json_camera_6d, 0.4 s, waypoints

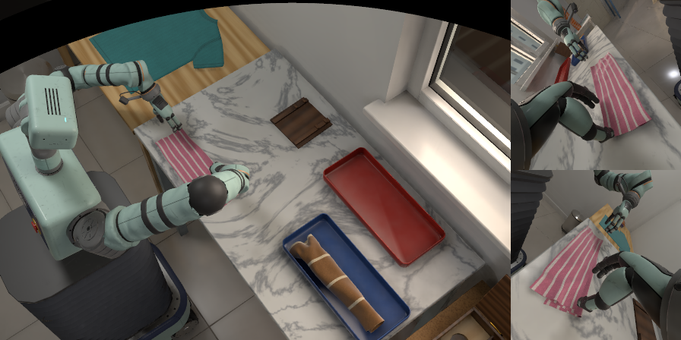R -106 37 1849, 4 46 89, -48 -77 42, 50, tips 13 8 104, 18 70 105, 3 71 105. L -280 -146 1967, 9 51 85, -77 -50 39, 50, tips 12 -8 104, 18 -70 105, 3 -70 106. Base. Camera 1694, -4 -51 -86
{"right": {"position": [-0.106, 0.037, 1.849], "rotation": [-0.876, 0.442, -0.192, -0.481, -0.769, 0.421], "gripper": 0.050, "thumb": [0.013, 0.008, 0.104], "index": [0.018, 0.070, 0.105], "middle": [0.003, 0.071, 0.105]}, "left": {"position": [-0.280, -0.146, 1.967], "rotation": [-0.629, 0.694, -0.351, -0.772, -0.503, 0.388], "gripper": 0.050, "thumb": [0.012, -0.008, 0.104], "index": [0.018, -0.070, 0.105], "middle": [0.003, -0.070, 0.106]}, "base": [0.000, 0.000, 0.000]}

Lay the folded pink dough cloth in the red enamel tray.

{"right": {"position": [-0.106, 0.038, 1.849], "rotation": [-0.771, 0.563, -0.297, -0.636, -0.670, 0.382], "gripper": 0.050, "thumb": [0.013, 0.008, 0.104], "index": [0.018, 0.071, 0.106], "middle": [0.004, 0.071, 0.105]}, "left": {"position": [-0.281, -0.147, 1.966], "rotation": [-0.768, 0.568, -0.297, -0.638, -0.636, 0.435], "gripper": 0.050, "thumb": [0.012, -0.007, 0.104], "index": [0.018, -0.070, 0.105], "middle": [0.003, -0.070, 0.106]}, "base": [0.000, 0.000, 0.000]}
